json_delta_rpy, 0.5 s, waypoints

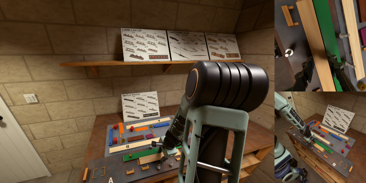R 365 -137 51, 28 0 -96, 96 -1 28, 37. Base. Camera 10 114 691, 90 -21 -39, -23 -97 0

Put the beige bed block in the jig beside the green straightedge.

{"arm": {"position": {"x": 0.0, "y": 0.0, "z": -2.0}, "rotation": {"roll": 0.0, "pitch": 0.0, "yaw": 0.2}, "grip": 0.19}, "base": {"forward": -0.5, "left": 0.2, "turn_left": 0.0}}
